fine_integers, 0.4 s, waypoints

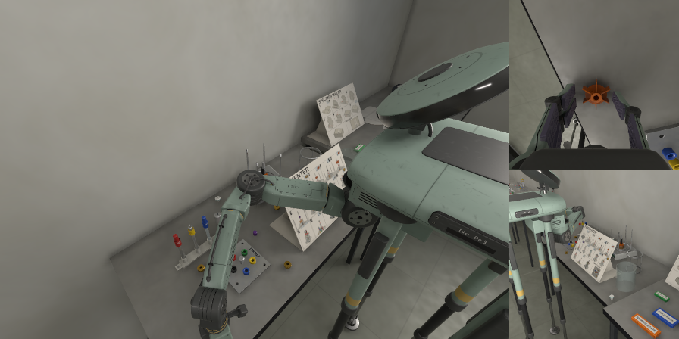R 301 534 31, 0 0 -100, 96 -29 0, 62. Base. Camera 31 601 862, 61 -51 -61, -67 -74 -4
30101,53410,3095,25229,18717,-21,6230,0,0,0

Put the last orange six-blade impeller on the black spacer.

30120,53408,3124,25310,18606,-21,2527,1,-5,-2
